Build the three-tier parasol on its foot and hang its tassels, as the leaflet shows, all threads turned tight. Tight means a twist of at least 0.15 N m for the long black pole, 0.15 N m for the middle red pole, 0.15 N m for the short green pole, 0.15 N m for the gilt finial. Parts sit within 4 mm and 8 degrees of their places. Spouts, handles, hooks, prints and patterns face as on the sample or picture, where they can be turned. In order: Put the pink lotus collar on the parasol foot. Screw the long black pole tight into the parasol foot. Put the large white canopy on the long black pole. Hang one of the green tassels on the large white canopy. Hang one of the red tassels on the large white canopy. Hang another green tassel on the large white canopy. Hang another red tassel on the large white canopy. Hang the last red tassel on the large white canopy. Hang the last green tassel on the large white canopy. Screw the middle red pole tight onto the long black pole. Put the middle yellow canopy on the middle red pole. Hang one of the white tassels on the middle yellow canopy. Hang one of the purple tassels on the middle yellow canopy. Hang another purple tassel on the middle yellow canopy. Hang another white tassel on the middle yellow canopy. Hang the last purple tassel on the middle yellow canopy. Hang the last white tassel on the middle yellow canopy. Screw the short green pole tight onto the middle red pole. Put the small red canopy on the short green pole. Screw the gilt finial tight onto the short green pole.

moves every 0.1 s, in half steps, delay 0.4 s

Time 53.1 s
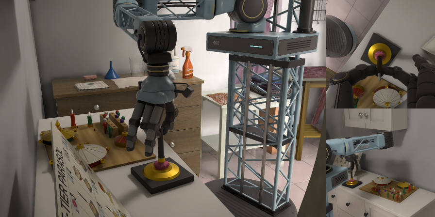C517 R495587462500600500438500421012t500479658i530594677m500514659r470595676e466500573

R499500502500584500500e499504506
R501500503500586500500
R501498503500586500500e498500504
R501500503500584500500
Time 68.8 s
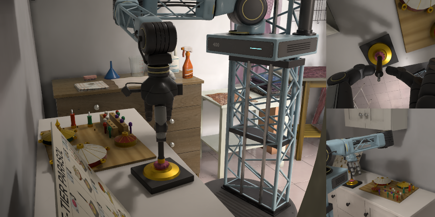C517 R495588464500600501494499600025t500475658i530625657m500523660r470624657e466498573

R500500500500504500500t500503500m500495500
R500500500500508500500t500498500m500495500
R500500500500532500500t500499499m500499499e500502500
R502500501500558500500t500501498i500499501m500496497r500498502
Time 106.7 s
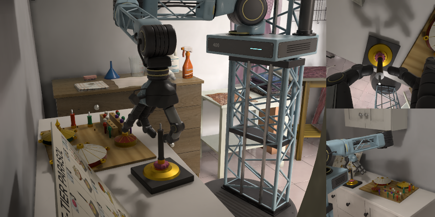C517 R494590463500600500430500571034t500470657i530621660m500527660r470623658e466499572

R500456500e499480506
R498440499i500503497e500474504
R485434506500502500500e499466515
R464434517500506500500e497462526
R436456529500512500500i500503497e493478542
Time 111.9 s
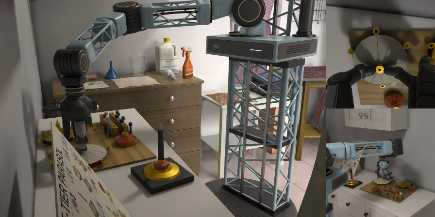C517 R429608491500600500461500592018t500476658i530611668m500517660r470614666e462510598

Ri500496502
R500482500
R500458500t500504499i500496502m500495498
R513432493499496502500i500495503e498462508
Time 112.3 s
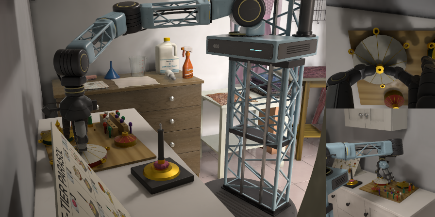C517 R429608491500600500461500592018t500476658i530612668m500517660r470607670e462510598

R534418487499490506500e500452509
R558414477496486511500e501442514
R575418470489482519500e502438517
R585424465489480521500e504444518
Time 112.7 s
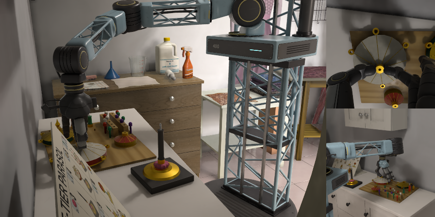C517 R429604491500600500461500592017t500477658i530607670m500517660r470603672e462507599

R587428466489480517500e505448507
R585428465492480510500e506452494
R583426465499480502500e506456481
R585428462505478491500e507462458
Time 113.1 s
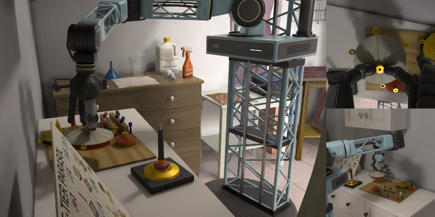C517 R439588487492600496453500588017t500477658i530603673m500517660r470603672e462496602

R587436458511478483500e508472440
R593450455516476479500e508484427
R598464453518474480500e509494416
R601478453515474485500e511500413
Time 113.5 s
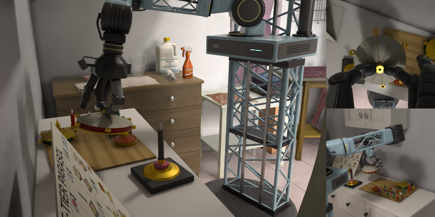C517 R456573480484598489441499581016t500477658i530603673m500517660r470603672e463486601

R605492453508476493500e512502424
R593520459504480497500e509512437
R567554473501484498500e504530455
R536570483499490497500e500540470
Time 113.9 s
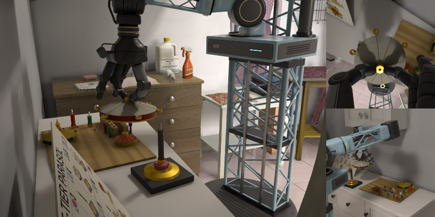C517 R475562471496600496428500570016t500477658i530603673m500517660r470603672e465481588

R514562496e498536487
R503536499498498499500e497522496
hold
hold
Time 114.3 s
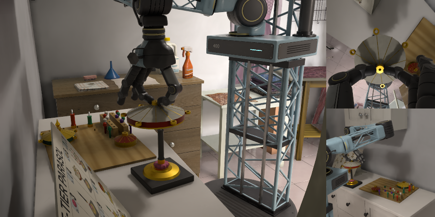C517 R493566463499600500419499559016t500477658i530603673m500517660r470603672e467483575

hold
hold
R500500500
hold
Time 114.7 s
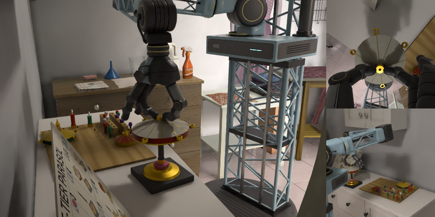C517 R495575462500600500418500557016t500477658i530603673m500517660r470603672e467488573

hold
R500502500
R497506501500502500500
R496510500500504500500
R497510501
R500510500
R500510500
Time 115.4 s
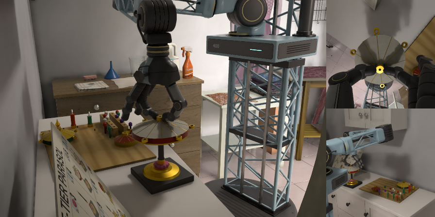C517 R495575462500600500418500557016t500477658i530603673m500517660r470603672e467489573

R500512500
R500500500
hold
hold
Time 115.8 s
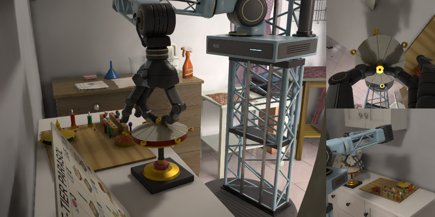C517 R495577463500600500419500558016t500478658i530603673m500517660r470603672e467489573

hold
hold
hold
hold
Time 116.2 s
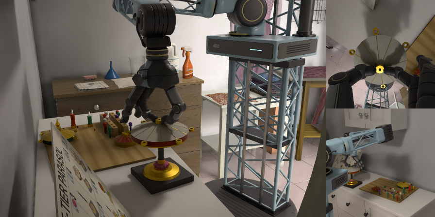C517 R494577462500600500419500558016t500477658i530603673m500517660r470603672e467489573

R501502498
R503504499
hold
R504504502
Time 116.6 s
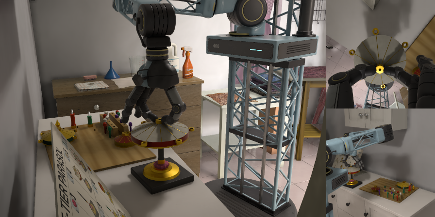C517 R495577462500600500419500558016t500477658i530603673m500517660r470603672e467489573

R501504503
hold
R498504504
R496506503
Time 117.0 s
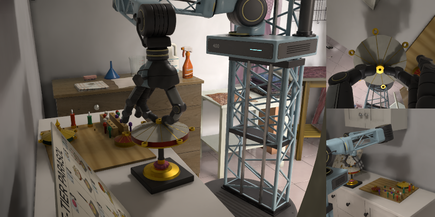C517 R495577462500600500419500558016t500477658i530603673m500517660r470603672e467489573

R497506501
R496506498
R499506497
hold
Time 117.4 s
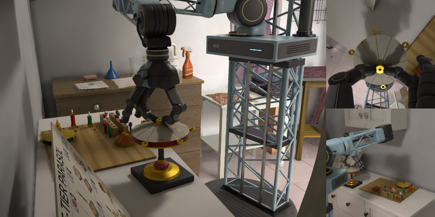C517 R495577463500600500419500558016t500477658i530603673m500517659r470603672e467489573

R501506498
R502506501
hold
hold
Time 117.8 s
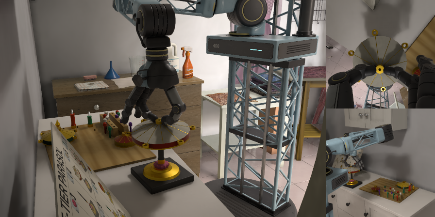C517 R494577462500600500419500558016t500477657i530603673m500517659r470603672e467489573

hold
R499510502
R499514502
R501518503e498516499
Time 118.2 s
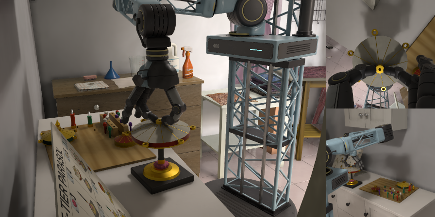C517 R495577462500600500419500558016t500477657i530603673m500517659r470603672e467488573

R500500500
hold
hold
hold
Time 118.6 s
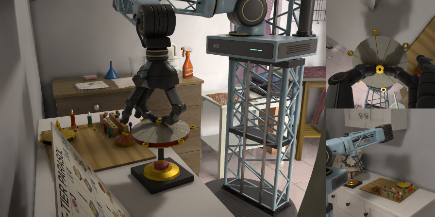C517 R495577462500600500419500558016t500477657i530603673m500517659r470603672e467488573

hold
hold
R502504501
hold
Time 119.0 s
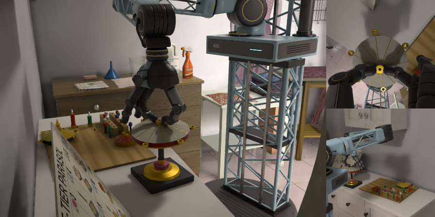C517 R495577462500600500419500558016t500477657i530603673m500517659r470603672e467489573

R502506501
hold
R504506502
R503506504
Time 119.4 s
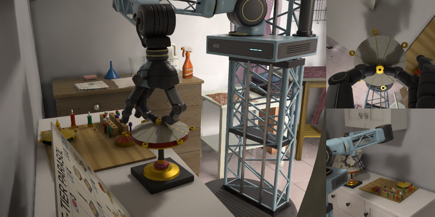C517 R495577462500600500419500558016t500477657i530603673m500517659r470603672e467489573

R500506504
R498506504
R496508503
R497508501
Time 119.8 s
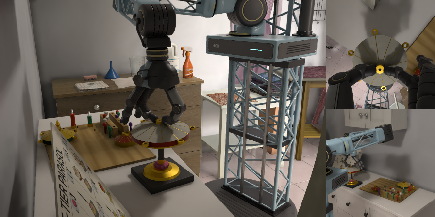C517 R495577462500600500419500558016t500477657i530603673m500517659r470603672e467489573

R498508499
R499508497
hold
R501508498
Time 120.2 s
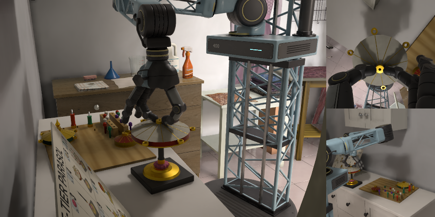C517 R495577463500600500419500558016t500477657i530603673m500516659r470603672e467489573

R502508501
hold
hold
R499510502
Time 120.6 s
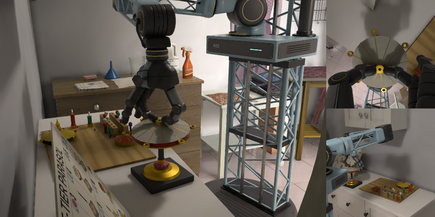C517 R495577462500600500419500558016t500478657i530603673m500516659r470603672e467489573

R499516502
R501520503
R500500500
hold
hold
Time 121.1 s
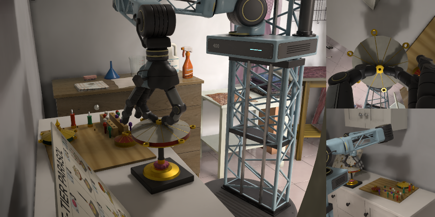C517 R495577462500600500419500558016t500478657i530603673m500516659r470603672e467489573

hold
hold
hold
R501504503
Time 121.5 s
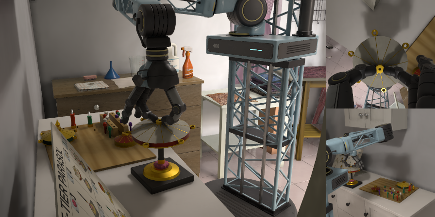C517 R495577462500600500419500558016t500478657i530603673m500516659r470603672e467488573

R502506501
hold
R502506501
hold
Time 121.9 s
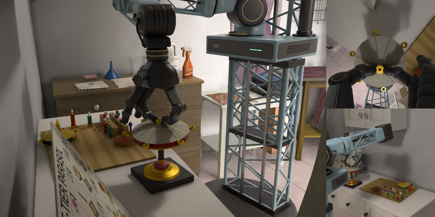C517 R495577462500600500419500558015t500478657i530603673m500516659r470603672e467488573

R503506504
R500508504
hold
R496508503
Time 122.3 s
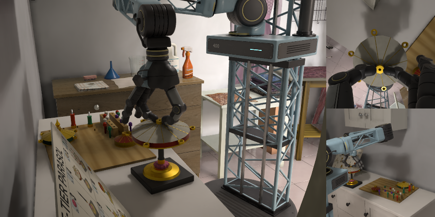C517 R495577462500600500419500558016t500478657i530603673m500516659r470603672e467488573

hold
R497508501
R498508499
R499508497
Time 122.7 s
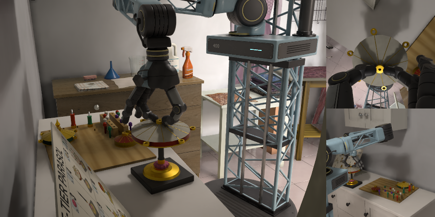C517 R495577462500600500419500558016t500477657i530603673m500516659r470603672e467488573

R501508498
hold
R501510503
hold
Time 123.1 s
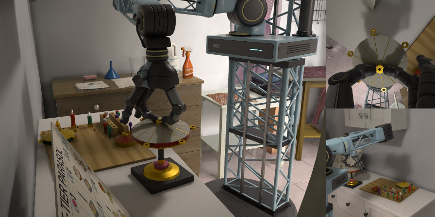C517 R495577462500600500419500558015t500477657i530603673m500516658r470603672e467488573

hold
R499502502
R499494502
R503492504
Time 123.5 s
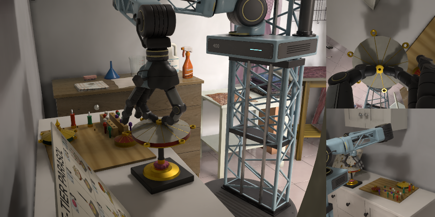C517 R495577462500600500419500558015t500478657i530603673m500516658r470603672e467487573

R504492505
hold
Rt500503499m500496498
hold
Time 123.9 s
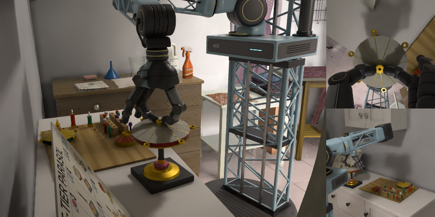C517 R495577462500600500419500558015t500477657i530603673m500516659r470603672e467487573

hold
hold
hold
hold
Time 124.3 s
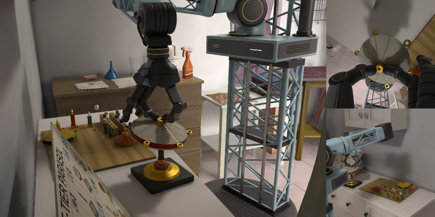C517 R495576463500600500419500558014t500478658i530603673m500515659r470603672e467486573

R499500502495500493500
R497500501491500484500
R495500502489500478500
R495500502489500478500e488542539
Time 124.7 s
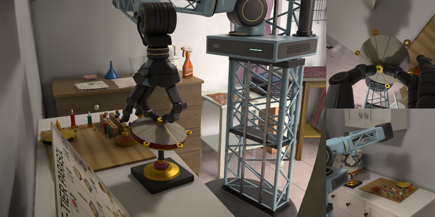C517 R495576463500600500419500558014t500478658i530603673m500515659r470603672e467486573

R498500499492500485500
hold
hold
hold
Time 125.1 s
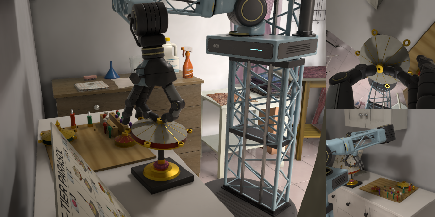C517 R495576463509599495419510558014t500478658i530603673m500515659r470603672e465490578

hold
hold
hold
R502500501
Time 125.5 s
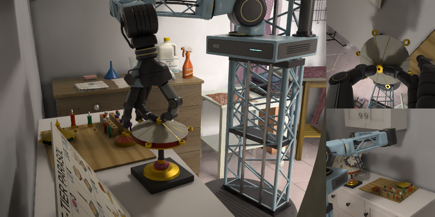C517 R495576463516598492420518557013t500478658i530603673m500515659r470603672e464494581

R502502501
R502506501
R500508500
R500510500
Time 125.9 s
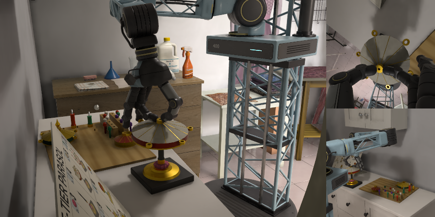C517 R495576463516598492420518557013t500478658i530603673m500515659r470603672e464494581

R500512500
R500512500e499514497
R500512500
R502512501
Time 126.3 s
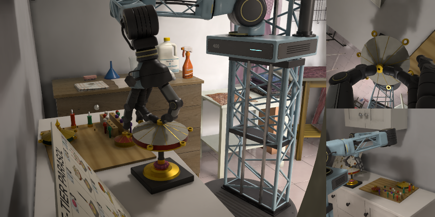C517 R495578463516598492420518557013t500479658i530603673m500515659r470603672e464494581

R502512501
R501508498
hold
R500502500
